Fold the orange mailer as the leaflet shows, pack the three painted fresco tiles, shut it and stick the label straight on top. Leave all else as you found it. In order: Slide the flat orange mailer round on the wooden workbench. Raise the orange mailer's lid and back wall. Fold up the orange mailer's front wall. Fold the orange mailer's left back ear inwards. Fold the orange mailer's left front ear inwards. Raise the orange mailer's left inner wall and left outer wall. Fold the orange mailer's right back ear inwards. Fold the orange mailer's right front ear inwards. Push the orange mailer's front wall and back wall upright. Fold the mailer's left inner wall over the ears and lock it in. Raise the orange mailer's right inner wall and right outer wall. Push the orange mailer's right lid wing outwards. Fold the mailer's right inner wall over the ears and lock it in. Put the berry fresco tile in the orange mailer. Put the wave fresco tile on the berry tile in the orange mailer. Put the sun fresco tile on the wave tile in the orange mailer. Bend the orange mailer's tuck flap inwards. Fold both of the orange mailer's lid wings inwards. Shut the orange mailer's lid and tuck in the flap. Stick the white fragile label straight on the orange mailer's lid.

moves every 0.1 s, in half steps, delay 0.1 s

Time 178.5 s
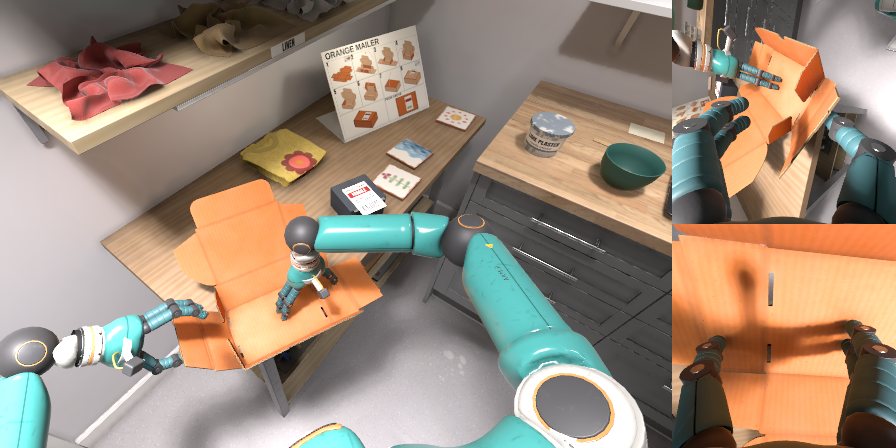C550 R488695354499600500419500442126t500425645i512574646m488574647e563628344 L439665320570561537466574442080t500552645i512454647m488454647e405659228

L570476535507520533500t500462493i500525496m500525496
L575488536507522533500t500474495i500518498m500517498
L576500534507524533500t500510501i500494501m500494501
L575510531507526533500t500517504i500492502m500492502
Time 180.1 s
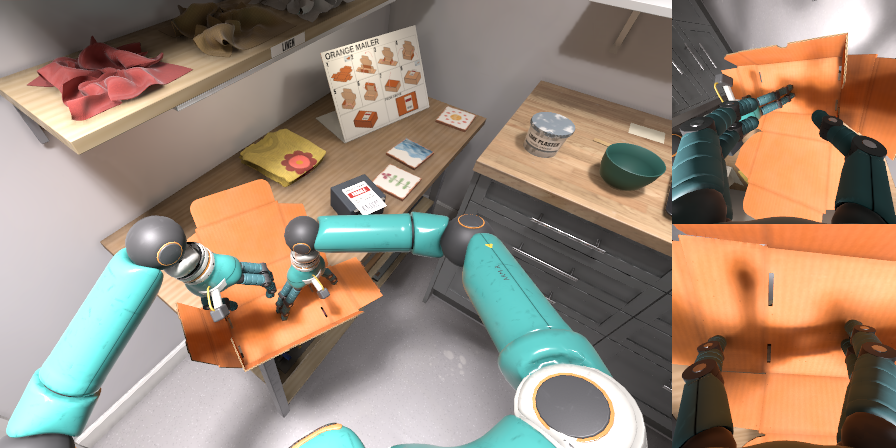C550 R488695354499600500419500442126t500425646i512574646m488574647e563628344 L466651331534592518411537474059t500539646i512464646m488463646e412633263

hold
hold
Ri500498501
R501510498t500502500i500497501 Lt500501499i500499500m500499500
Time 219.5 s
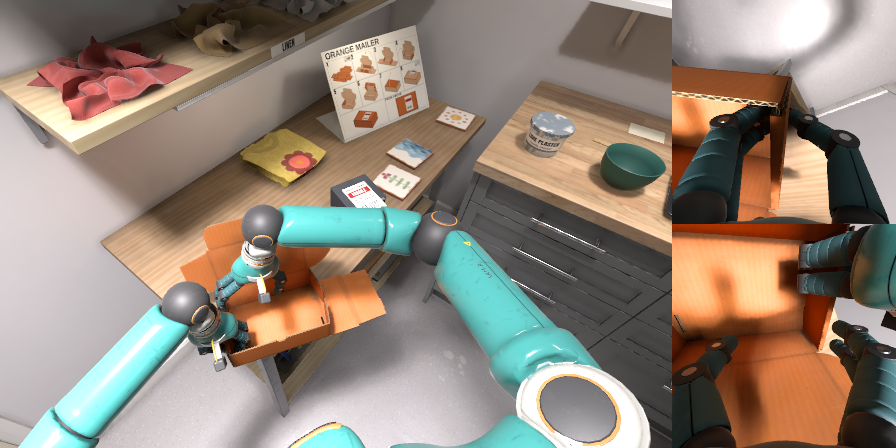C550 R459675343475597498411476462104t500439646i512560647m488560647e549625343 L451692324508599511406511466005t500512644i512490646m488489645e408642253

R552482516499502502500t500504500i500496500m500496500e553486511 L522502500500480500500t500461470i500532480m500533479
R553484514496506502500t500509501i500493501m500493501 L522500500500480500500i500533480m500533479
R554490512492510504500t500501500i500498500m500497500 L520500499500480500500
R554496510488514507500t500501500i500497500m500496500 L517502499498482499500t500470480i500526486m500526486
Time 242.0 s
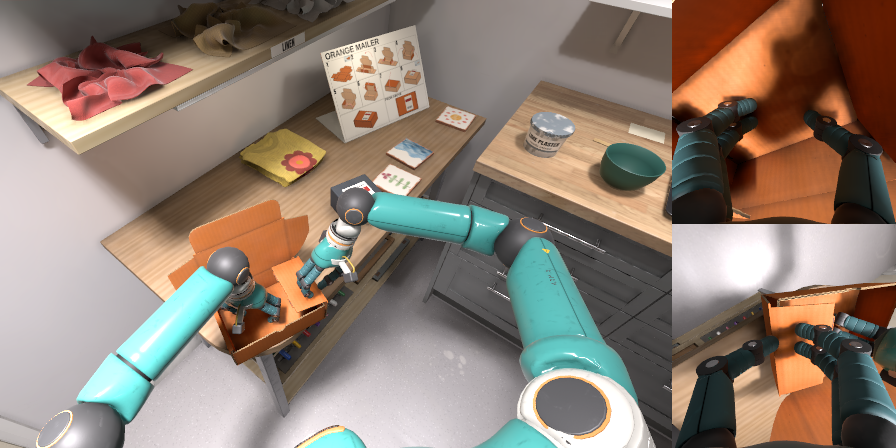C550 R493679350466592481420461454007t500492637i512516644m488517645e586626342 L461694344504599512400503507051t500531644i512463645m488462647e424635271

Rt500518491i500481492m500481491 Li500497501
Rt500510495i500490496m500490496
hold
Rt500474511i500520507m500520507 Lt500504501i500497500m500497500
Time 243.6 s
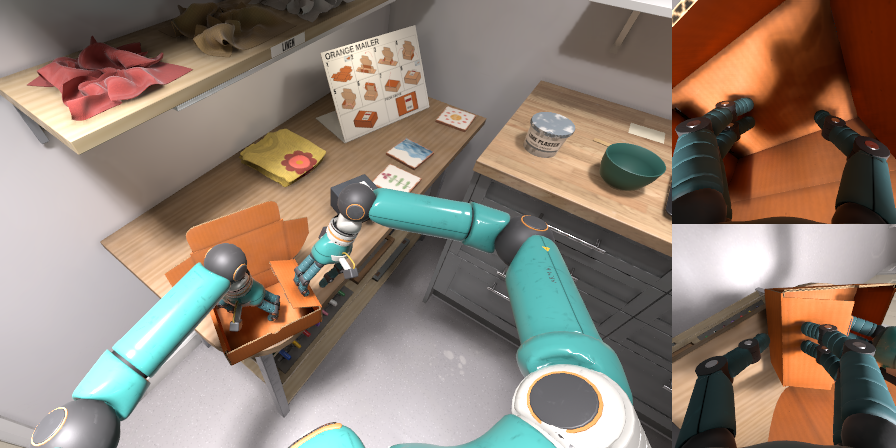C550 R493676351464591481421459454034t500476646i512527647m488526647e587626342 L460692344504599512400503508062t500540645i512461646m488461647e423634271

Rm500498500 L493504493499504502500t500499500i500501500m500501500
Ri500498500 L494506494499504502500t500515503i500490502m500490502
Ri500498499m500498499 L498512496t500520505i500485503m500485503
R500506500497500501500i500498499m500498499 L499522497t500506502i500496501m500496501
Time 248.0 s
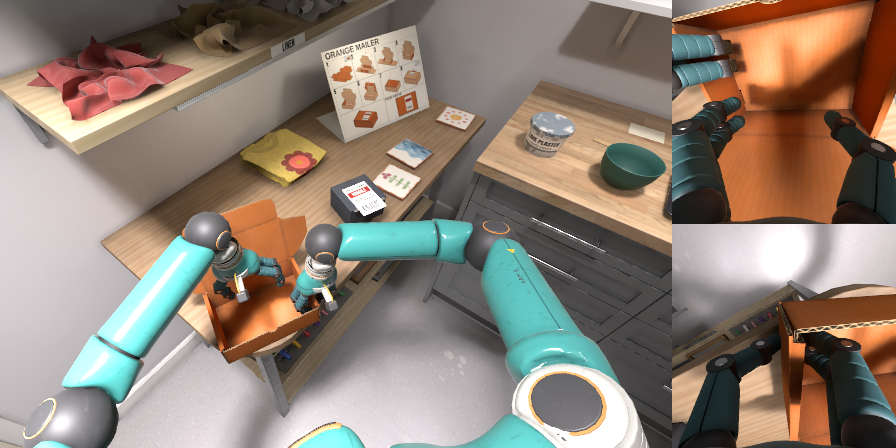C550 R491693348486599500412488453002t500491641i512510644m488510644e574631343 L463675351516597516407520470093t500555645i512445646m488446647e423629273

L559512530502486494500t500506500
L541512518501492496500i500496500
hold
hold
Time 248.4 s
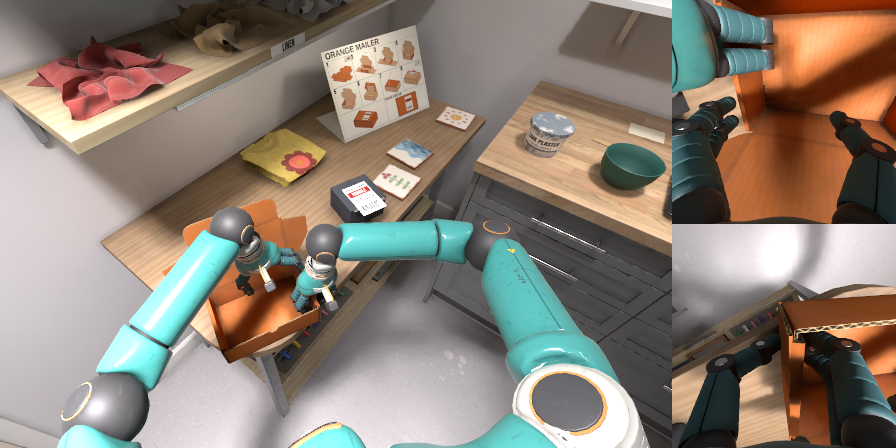C550 R491693348486599500412488453002t500491641i512510644m488510644e574631343 L473677356518597518411524461104t500561646i512440647m488440647e432630277

L498502499
hold
hold
R503500499t500530479i500472483m500472483
R504500498 L502504501
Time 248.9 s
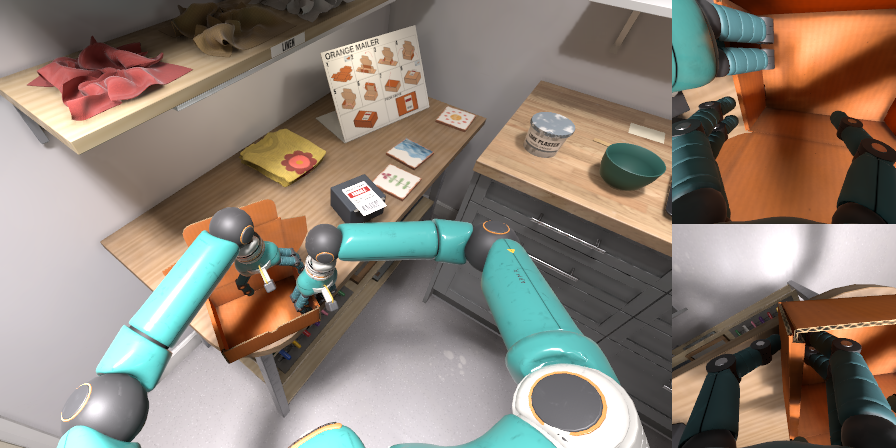C550 R491693348486599500412488453002t500491641i512510644m488510644e574631343 L473677356518597518411524461105t500562646i512440647m488439647e432630277

hold
hold
hold
Rt500526483i500475486m500476486 L497514501500502500500
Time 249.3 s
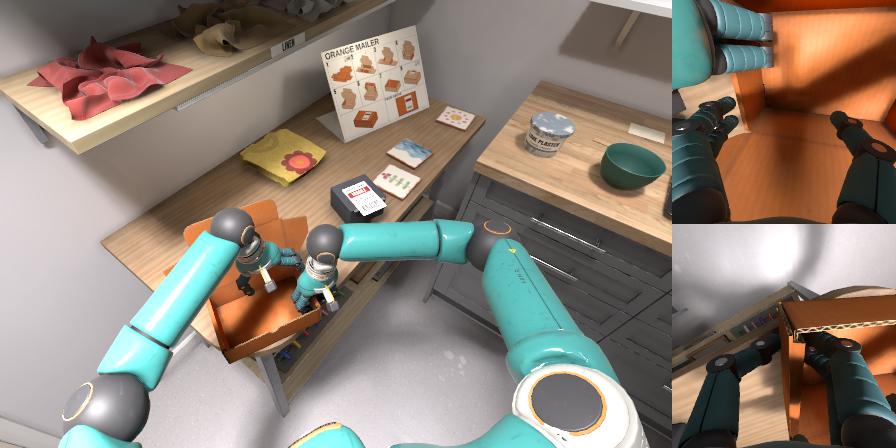C550 R491693348486599500412488453002t500491641i512510644m488510644e575631343 L473677356518597518411524461105t500562646i512440647m488439647e432630277

Rt500522488i500479489m500480489 L496526502500504500500
Rt500517492i500483492m500484492 L496522502
Rt500512495i500488494m500488494 L499508502500502500500
Rt500506498i500492497m500492497
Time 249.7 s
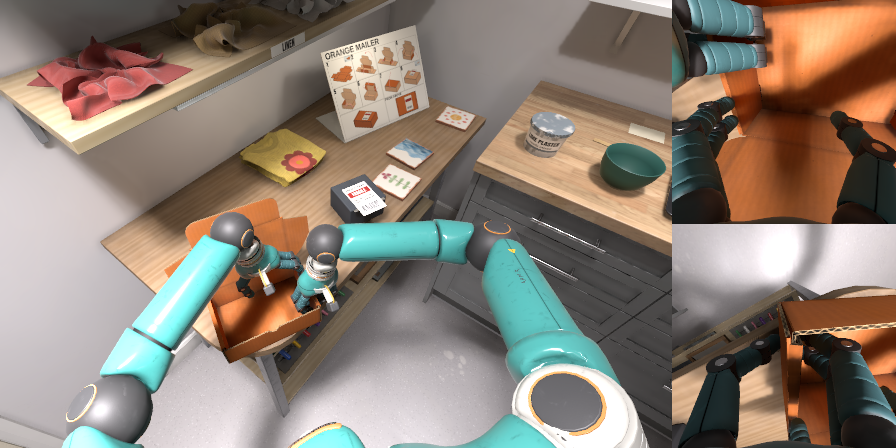C550 R491693348486599500412488453003t500490642i512510644m488510644e575631343 L472681356518597518410524463106t500562646i512439646m488439647e433631277

Rt500502500i500496499m500496499
Rt500501500m500497498
Rt500503500i500494498m500494498
Rm500495499
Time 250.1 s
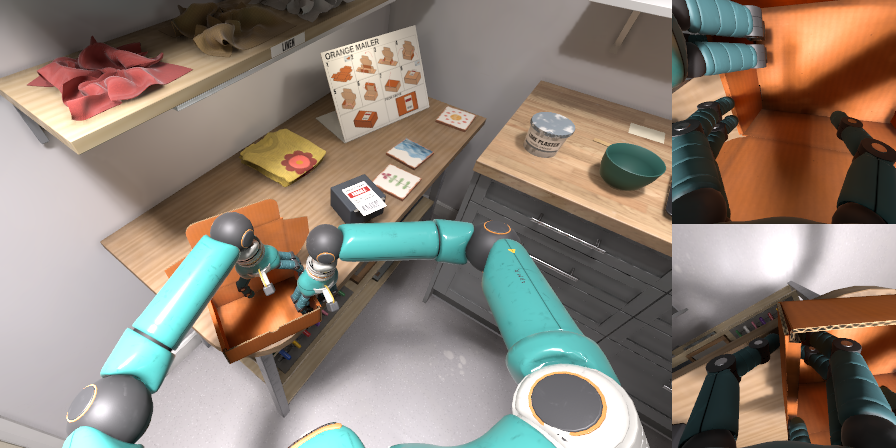C550 R491693348486599500412488453006t500488643i512511645m488511644e575631343 L473681356519597518410524463106t500562646i512438646m488439647e433631277

Ri500495498 Li500502501
hold
R500500500
hold
Ri500495499
hold
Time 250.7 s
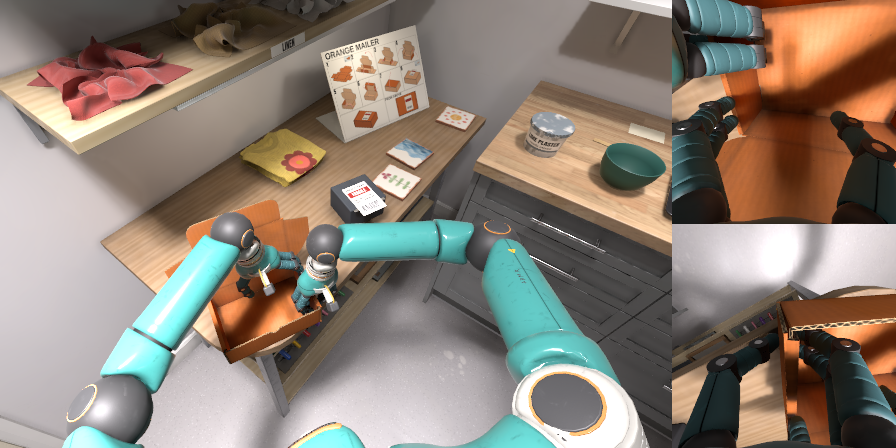C550 R491693348486599500412488453005t500488644i512511645m488510645e575631343 L473681356519597518410524463106t500562645i512439647m488439647e433631277

hold
L497510498
L495518497
L492522497i500502500
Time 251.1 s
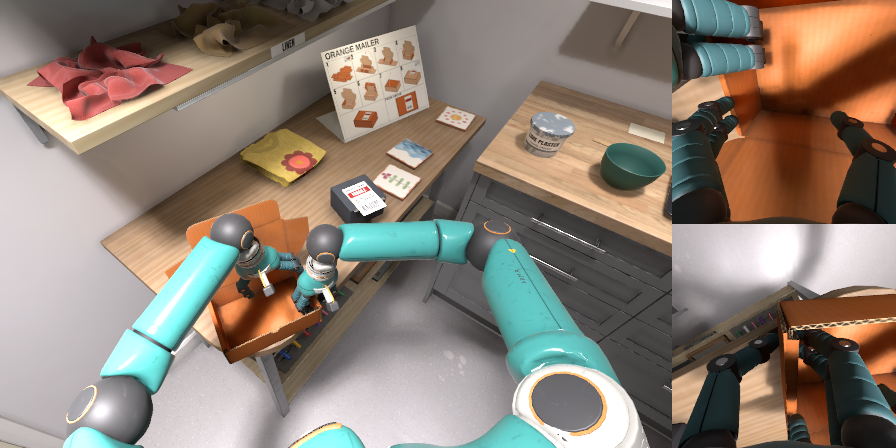C550 R491693348486599500412488453006t500487644i512510645m488510645e575631343 L472681356519596518410525463107t500562645i512437646m488439647e432631277

L491528496i500504501
L489532495i500507501m500502500
L490536493i500509502
L488540492i500512503m500507501
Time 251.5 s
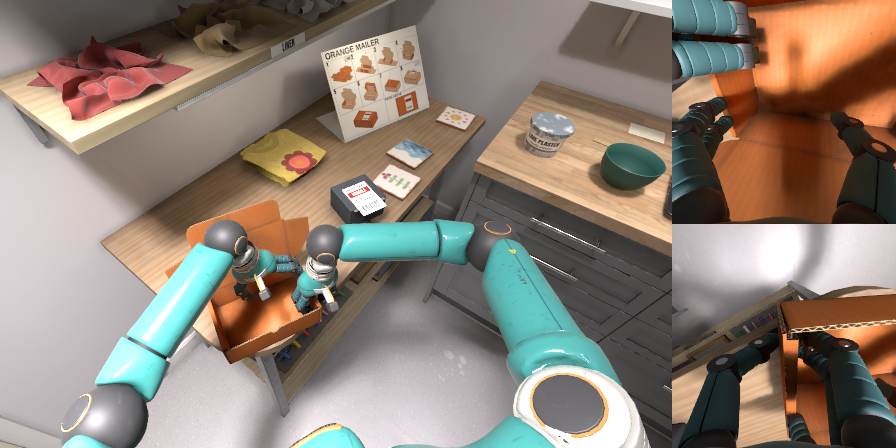C550 R491693347486599500412488453006t500487644i512510645m488510645e575631343 L471683356522596520411528464113t500562645i512431644m488433645e431633275

L488544492i500516504m500510502
Li500520505m500513503
Li500524506m500516504
R499498502 L501520498i500527507m500519505
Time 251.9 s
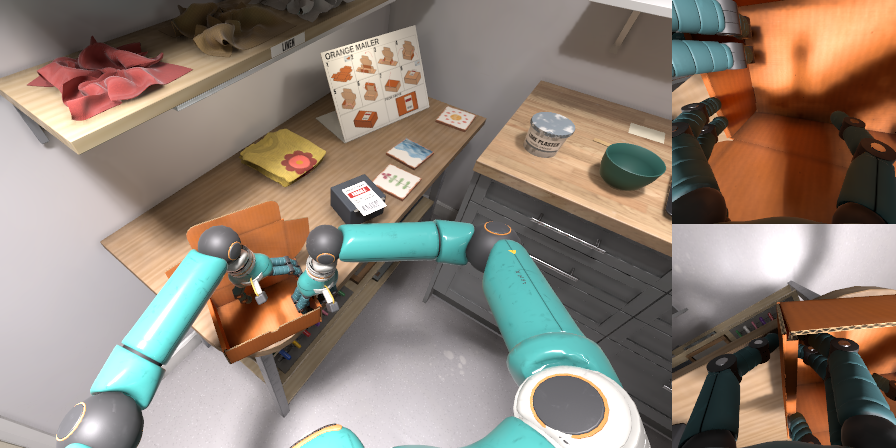C550 R491693347486599500412488453005t500487644i512510645m488510645e575631343 L470685356525594521412531464117t500562645i512426642m488429643e429636273

L506506502i500529507m500521505
L509492504i500530507m500521505
L508484503i500527505m500518503
L503476502i500524503m500513502e512468515
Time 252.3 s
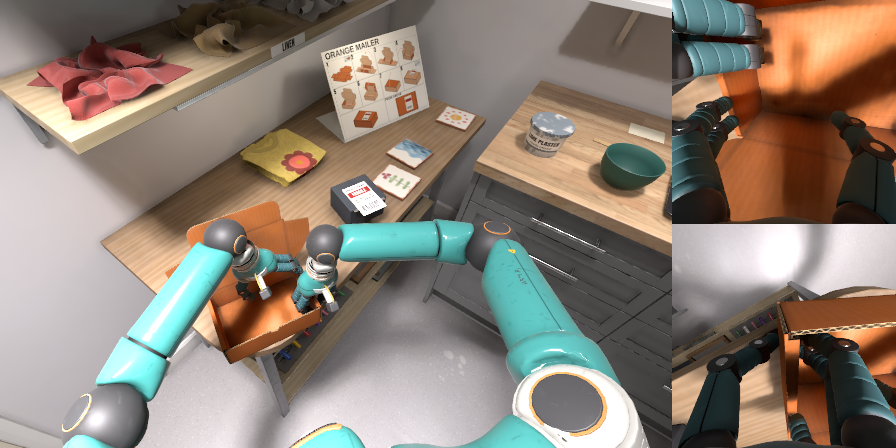C550 R491693347486599499412488453005t500488644i512510645m488510645e575631343 L472682356523595519411529464104t500562645i512439647m488443647e431634275

L500472500m500503501
L502478501i500499500m500491499
Li500484498m500489498
Li500482498m500491498
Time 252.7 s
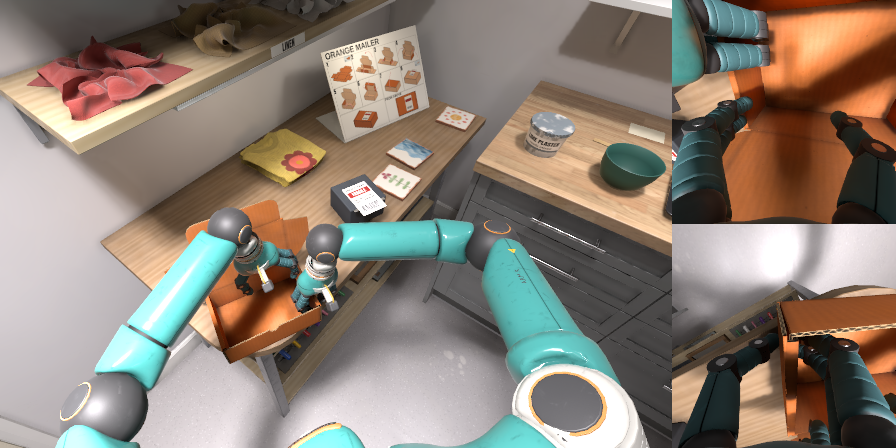C550 R491693348486599500412488453005t500488644i512510646m488510645e575630343 L472677356519597518410525463092t500562646i512458649m488449649e432629277

Li500488498m500495499
hold
hold
Rt500507498i500493497m500494498 L468476476
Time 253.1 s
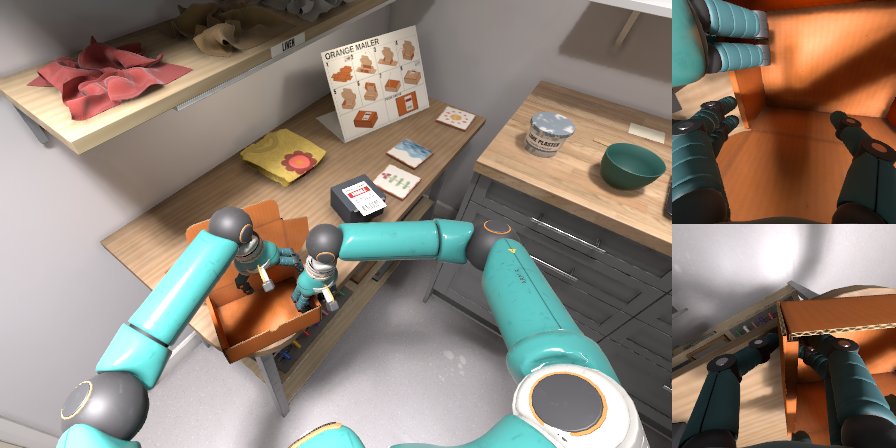C550 R491693348486599500412488453005t500488644i512510646m488510645e575630343 L473677356518597518410524463104t500562646i512441647m488440647e432629277

Rt500515494i500487494m500488495 L437452450t500499500i500500499m500501500
Rt500521490i500482491m500483492 L421456435499498497500
Rt500521489m500482491 L422476426498496496500t500497500i500502500m500502500
Ri500481490 L423488422496496495500t500492501i500505501m500504501
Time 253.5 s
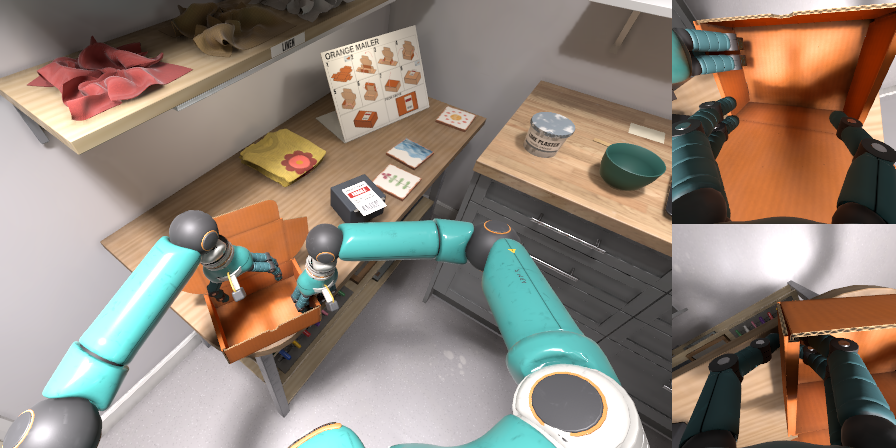C550 R491693348486599500412488453003t500489644i512510645m488510645e575630343 L459669346519596519411525462103t500561645i512441646m488441647e419629270

R502502504500498500500m500482491 L425492418497496493500t500497500i500503500m500502500
R503502524500492500500 L425494418497496493500t500496500i500504500m500503500
R504500548500484500500 L425496418496496495500t500489501i500510501m500510501
R504500558500478500500 L424496420498496496500t500502500i500501500m500499500
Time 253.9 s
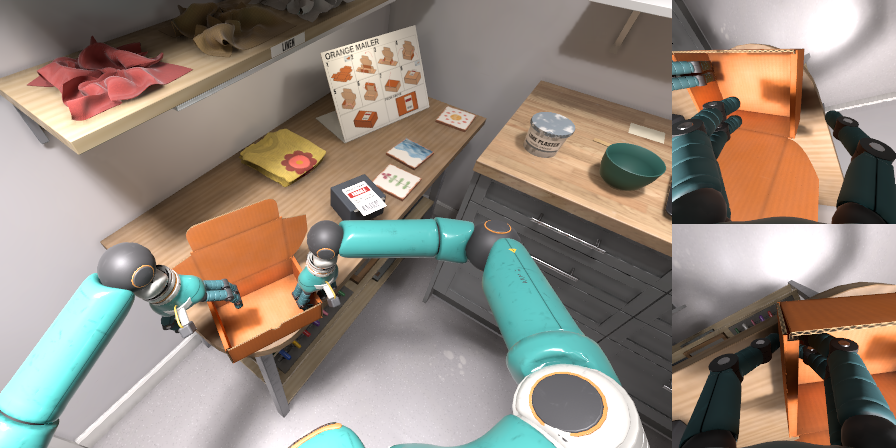C550 R492693351486599499415488450003t500489644i512510645m488510645e575630343 L443667328522596518413528459093t500555646i512445647m488444647e403633254

R504502558500478500500 L425494418499496494500t500495500i500507500m500505500
R504502558500478500500 L429494416499498494500t500504499i500498499m500499499
R504500558500478500500 L433496414498498496500t500495500i500505500m500505500
R504500558500480500500 L434496412498498496500t500502499i500497499m500499499
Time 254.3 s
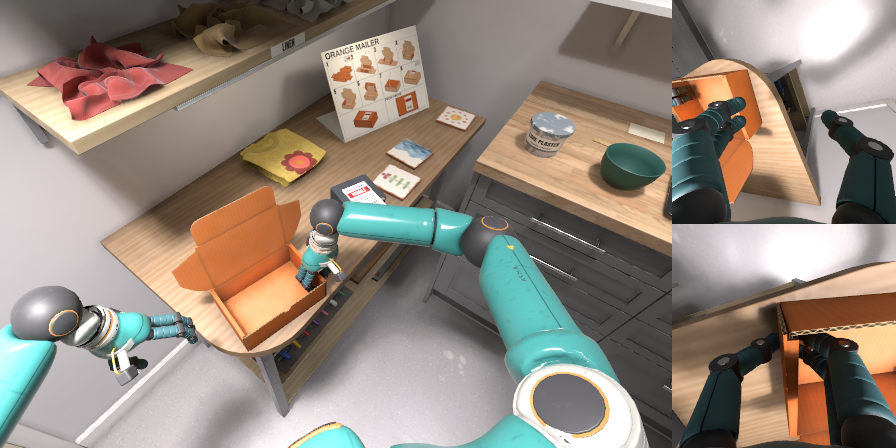C550 R492693364486599497424488436003t500489644i512510645m488510645e573628344 L426666310525595519415531457086t500552646i512450647m488448647e392633233

R504500558500480500500 L435496411498498496500i500499500
R504502558500478500500 L435496411498498496500t500502500m500499500
R504502558500478500500 L436496412497498498500t500499500i500501500
R504502558500478500500 L436496412497496498500t500493500i500505500m500505500
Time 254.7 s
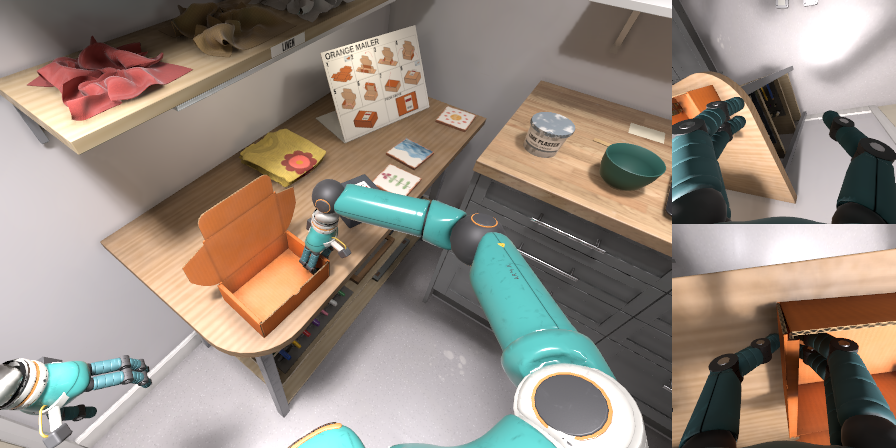C550 R493693377487599495436487424003t500489644i512510645m488510645e568627345 L412665290527594518417533455087t500553646i512449647m488448647e385630211

R504500558500478500500 L436496412t500498500i500502500m500503500e497454397
R504502558500480500500 L435496411499498497500t500495500i500504500m500503500e505450400
R503502553500480500500t500516493i500485493m500486494 L440496417499498497500t500501500i500499500m500500499
R502504533t500505498i500495498m500495498 L464498449m500500499
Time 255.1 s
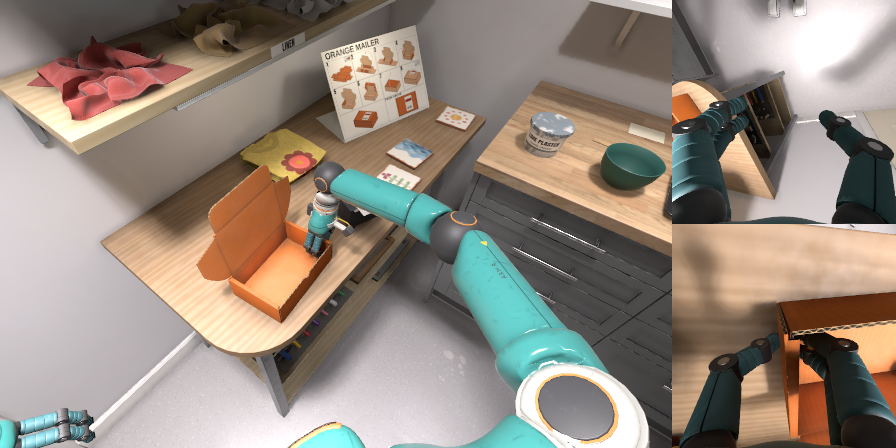C550 R494693390488599492449487415003t500489644i512510645m488510645e558626344 L398664270529594518419534453079t500548646i512453647m488451647e385621188

R501502513t500499500i500501500m500501500 L488500485m500499500
R502502504500500500500t500498500i500502500m500502500
Rt500497500i500503500m500503500 L501500503
Rt500496500i500503500m500503500
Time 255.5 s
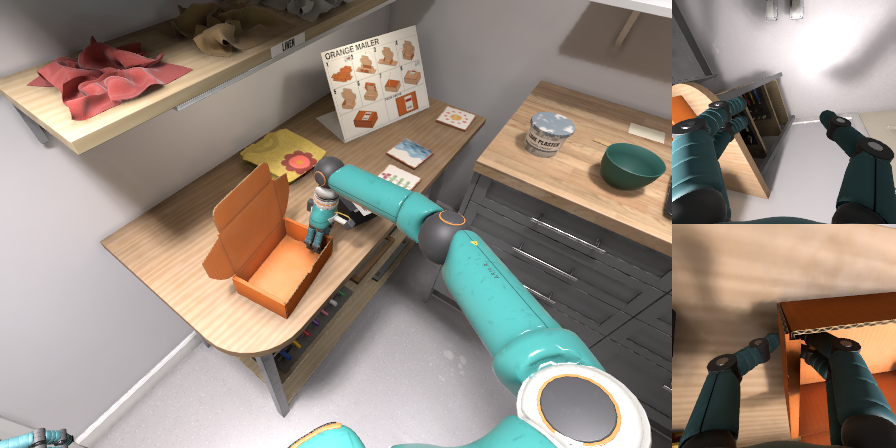C550 R494693393488599492452487413008t500487645i512512646m488513646e553625344 L395664266529594518419534452081t500549646i512451647m488451646e386617182

Rt500492500i500507500m500507500
Rt500493501i500507501m500507501
Rt500495501
hold
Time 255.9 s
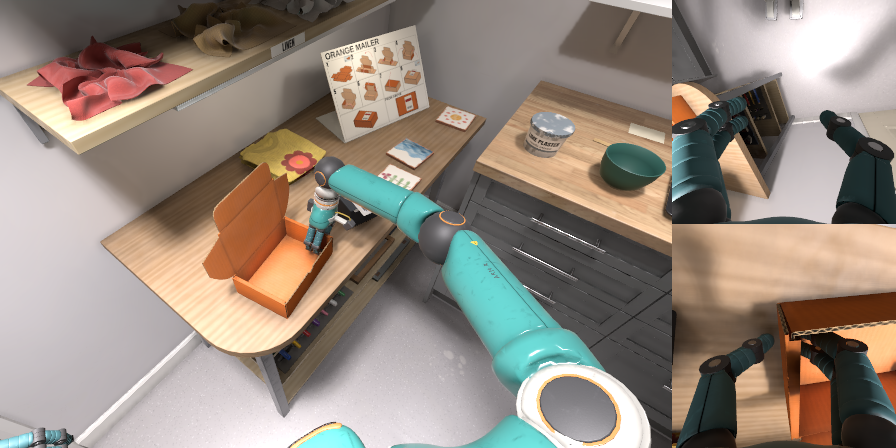C550 R494693393488599492452487413022t500480645i512519646m488519646e553625344 L395663266529594518419534452081t500550646i512451647m488450647e386617182

hold
Rt500499500i500501500
R500492500t500496500i500504500m500504500
R501450498t500496500i500504500
R505404496t500496500i500504500m500504500
R514388486501504498500t500490500i500510500m500510500e549444516
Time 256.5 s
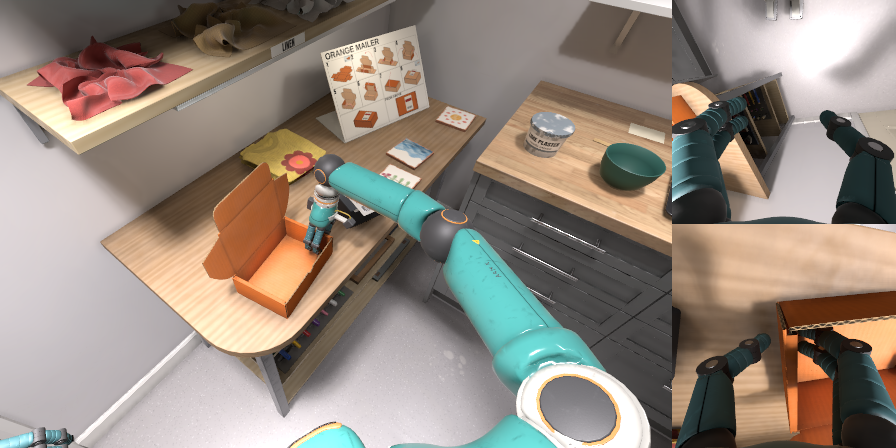C550 R494689393488599492452487413030t500476645i512523647m488523647e554623345 L395664266529594518419534452081t500550646i512451647m488450647e386617182

R526400469501510498500t500496500i500504500m500504500
R544438448501518496500t500490500i500510500m500510500
R558472431501524496500t500495500i500505500m500504500
R568496416499528494500t500491500i500509500m500509500
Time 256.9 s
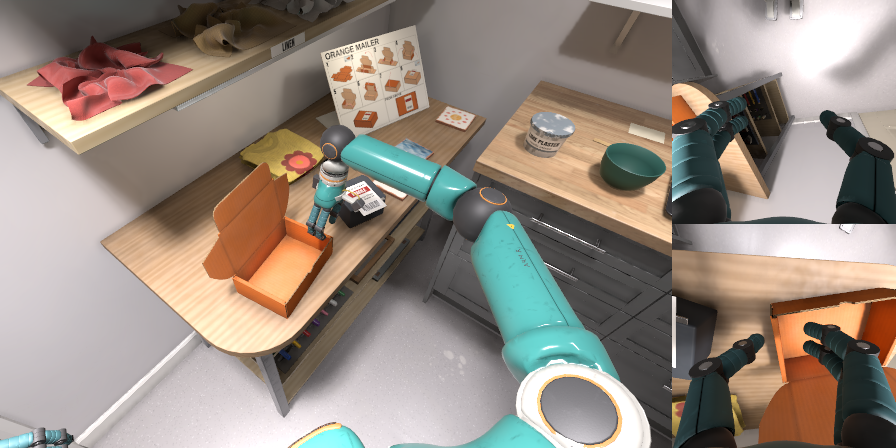C550 R500669386489599494445489417045t500468646i512530647m488530647e569614347 L395663266529594518419534452081t500550646i512451647m488450647e386617182

R573498409499530494500t500497500i500502500m500503500
R574500408500530493500t500492500i500508500m500509500e596480475
R574502408500530493500t500497500i500502500m500502500e589472471
R575502406499532494500t500492500i500509500m500509500
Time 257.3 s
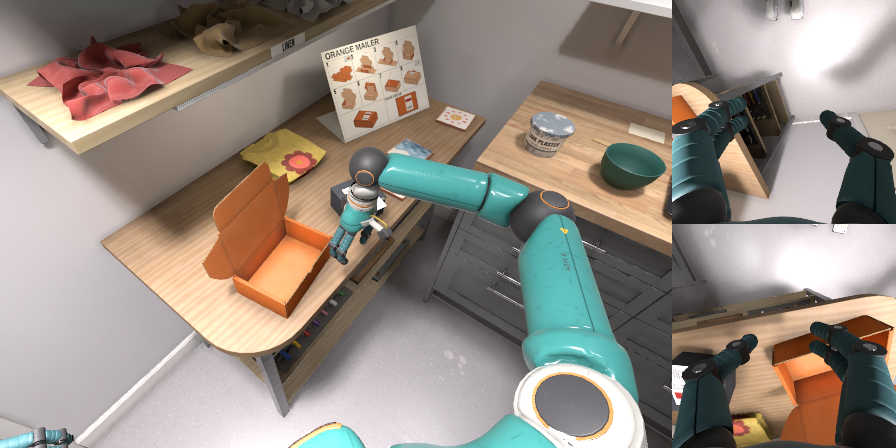C550 R514668370492600497430492429058t500461646i512537647m488537647e591611343 L395664266529594518419534452081t500550646i512451647m488450647e386617182

R576500409499532494500t500494500i500502500m500502500
R576502409500530493500t500492500i500510500m500509500
R573502409500530493500t500486500i500516500m500515500
R551500435498522496500t500480500i500523500m500523500
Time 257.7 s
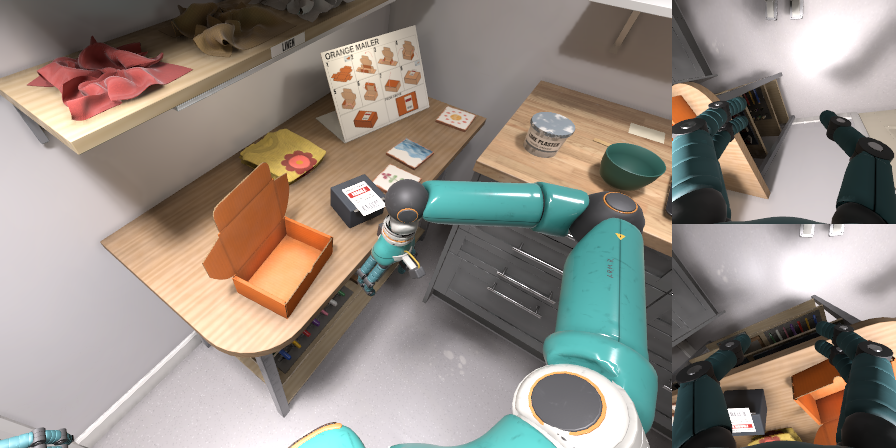C550 R533668347497600500413497450074t500452646i512544647m488544647e609604335 L395664266529594518419534452081t500550646i512451647m488450647e386617182

R521500473t500477500i500526499m500526499
R502502497498502499500t500480497i500523496m500523496
Rt500485496
Rt500491496i500506497m500506497
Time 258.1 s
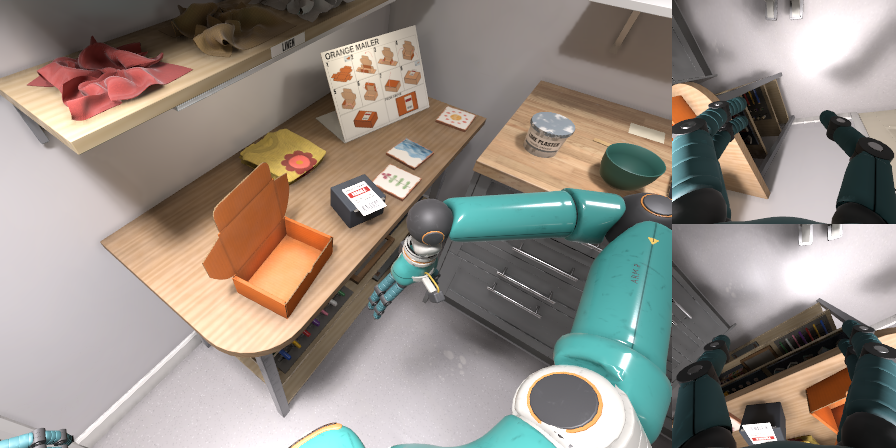C550 R540668339499600499409499459126t500426646i512575646m488574646e615600330 L395664266529594518419534452081t500550646i512451647m488450647e386617182

hold
Rt500499499
R500500500
L498500499
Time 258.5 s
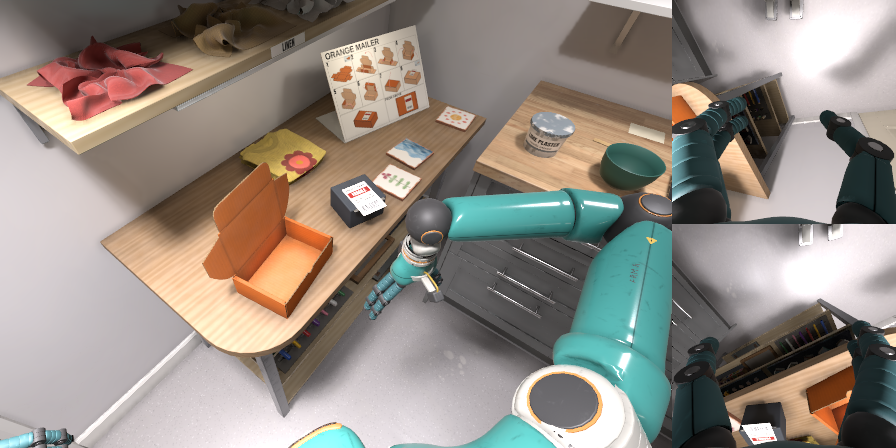C550 R540668339499600499409499459126t500418642i512580643m488580643e615601330 L395664266529594518419534452081t500550646i512451647m488450647e386617182

hold
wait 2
B500499500
B501497501
B501495502
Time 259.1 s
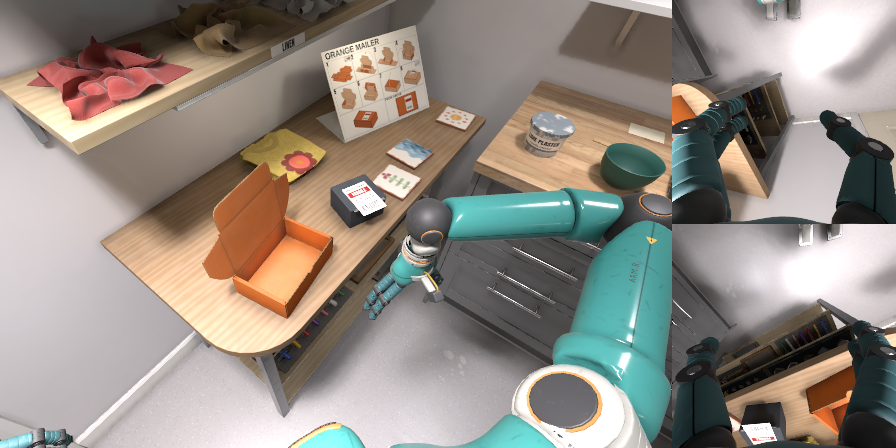C550 R540668339499600499409499459126t500418642i512580643m488580643e615600331 L395664266529594518419534452081t500550646i512451647m488450647e386617182

B502492504
B502490505
B503487507
R500500500 B504485508
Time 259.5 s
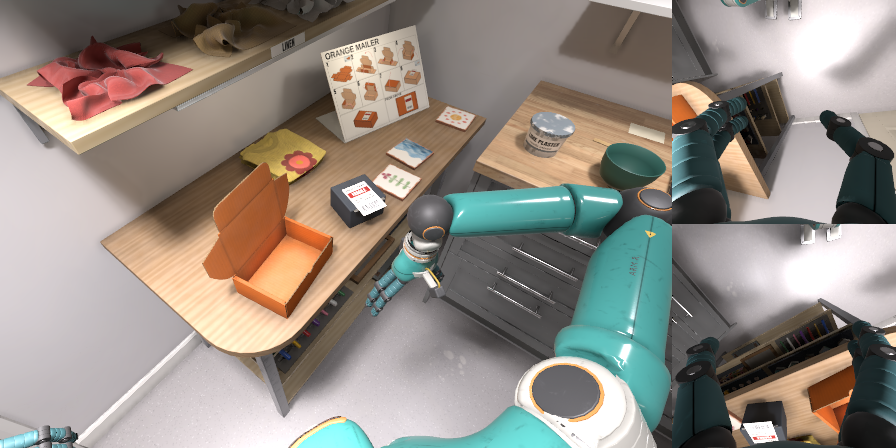C550 R541668341499600499409499458126t500418642i512580643m488580643e616600334 L397664267529594518420534451081t500550646i512451647m488450647e389617183

B504483509
B504481510
B505478511
B506476512
